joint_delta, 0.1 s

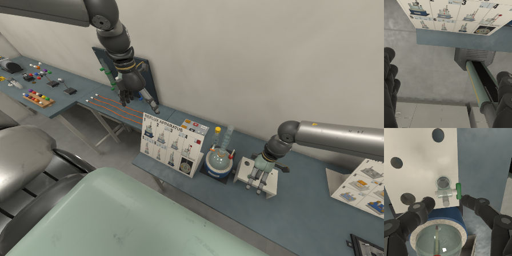R joints 98 25 -127 100 -57 7 -16, 480 -149 183, -10 1 -100, -100 2 10, 33, tips 0 -26 145, 23 103 129, 0 25 147, -23 103 129. L joints -4 133 10 124 -65 37 -132, 398 394 488, 0 0 -100, 0 -100 0, 126, tips 0 76 145, 23 -74 147, 0 -74 147, -23 -74 147. Torso joints 926. Base. Camera 125 35 828, 57 27 -77, 43 -90 0

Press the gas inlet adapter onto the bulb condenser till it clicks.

R485500504491500489493499t500501500i500499500m500500500r500501500 L500500500499500501499500 B500500500
